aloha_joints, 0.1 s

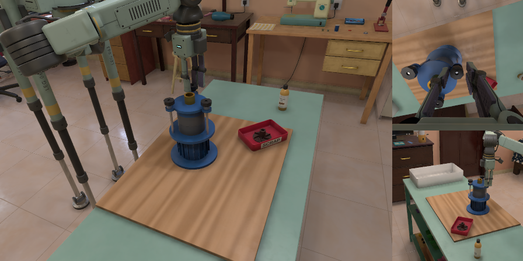R joints 47 101 -73 120 -72 99 -105, 608 102 232, 0 0 -100, -1 100 0, 37. Torso joints 568. Base. Camera 1096 -421 572, -56 59 -58, 76 65 -6
[0.822, 1.762, -1.279, 2.096, -1.255, 1.719, -1.826, 0.31, 0.568, 0.000, 0.000, 0.000]

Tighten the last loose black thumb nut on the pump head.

[0.820, 1.757, -1.274, 2.095, -1.257, 1.727, -2.337, 0.31, 0.567, 0.000, 0.000, 0.000]
